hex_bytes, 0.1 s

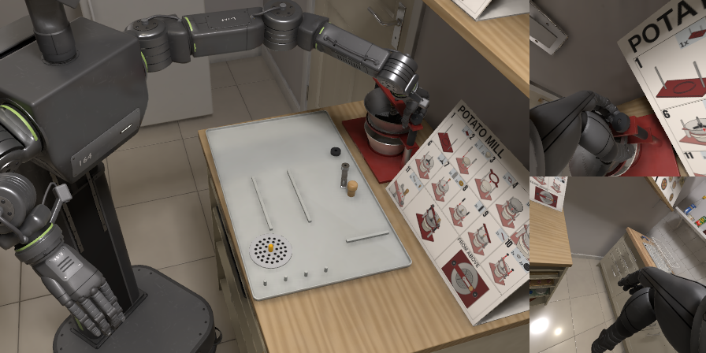R -254 693 431, 0 100 0, 84 0 -54, 81, tips 13 -10 103, 18 89 104, 3 90 105, -11 90 102, -24 88 86. L 372 824 1039, 0 100 0, -73 0 -69, 43, tips 12 -12 104, 17 -70 106, 4 -66 105, -10 -67 102, -23 -69 92. Base. Camera 1012, 0 70 71, 100 0 0

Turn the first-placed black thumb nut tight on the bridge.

8028058018008008000008008008008008008008008008008008008008008008008817F98028077FF7E37B8800800800800800800800800800800800800800800800800800800
